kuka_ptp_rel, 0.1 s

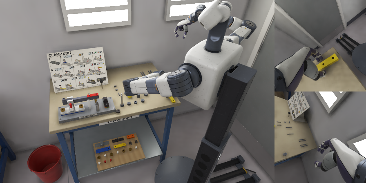R joints 74 93 -56 121 88 -70 20, 449 -401 386, 0 -1 -100, 99 17 0, 36, tips 15 21 124, 24 72 125, 6 72 125, -10 40 66, -22 39 59. L joints 59 2 -102 82 89 -45 -48, 327 -172 20, 0 -2 -100, 51 86 -2, 40, tips 15 -20 124, 23 -75 125, 6 -74 125, -10 -40 66, -21 -39 60. Torso joints 834. Base. Camera -261 879 1015, 51 -58 -63, -74 -67 2

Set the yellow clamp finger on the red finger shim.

R: GRIP(35.7)
L: PTP_REL {A1 -0.20, A2 -0.03, A3 -0.03, A4 -0.26, A5 0.00, A6 0.08, A7 -0.26}
L: GRIP(40.3)
